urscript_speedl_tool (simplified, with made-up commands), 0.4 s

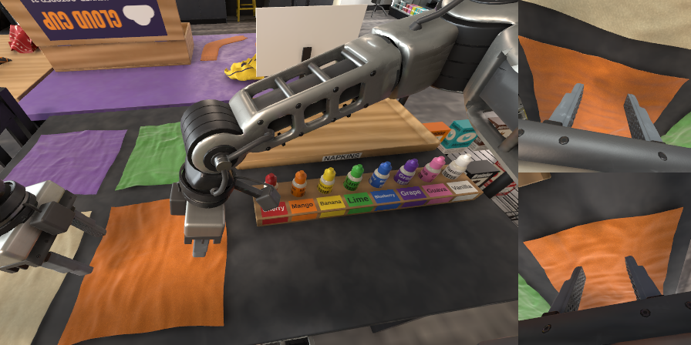R -100 351 178, -25 97 -3, 13 0 -99, 55. L -289 368 155, 26 97 3, -13 0 99, 56. Base. Head -8 48. Camera 427, 0 74 67, 100 0 0

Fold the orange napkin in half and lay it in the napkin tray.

right: speedl(in_tool([0.023, 0.001, 0.089, 0.00, 0.00, 0.00]), a=5)
right: rq_move(128)
left: speedl(in_tool([0.008, 0.001, 0.060, 0.00, 0.00, 0.00]), a=5)
left: rq_move(125)
set_base([0.000, 0.000, 0.000])
set_head([0.00, 0.00])
